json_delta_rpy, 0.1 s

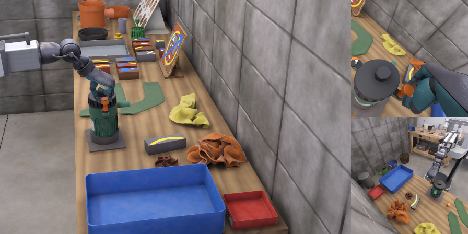R 679 238 212, -2 1 -100, 96 27 -2, 6, tips 15 29 122, 16 68 123, 7 32 75, -8 28 68, -17 30 59. Base. Camera 981 -1387 990, -2 89 -46, 100 3 1

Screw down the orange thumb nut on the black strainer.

{"arm": {"position": {"x": 0.1, "y": -0.6, "z": 0.3}, "rotation": {"roll": -0.3, "pitch": 0.0, "yaw": -11.7}, "grip": 0.00, "middle": {"middle_x": 0.0, "middle_y": 0.0, "middle_z": -1.3}, "ring": {"ring_x": 0.1, "ring_y": 0.0, "ring_z": -1.1}}}
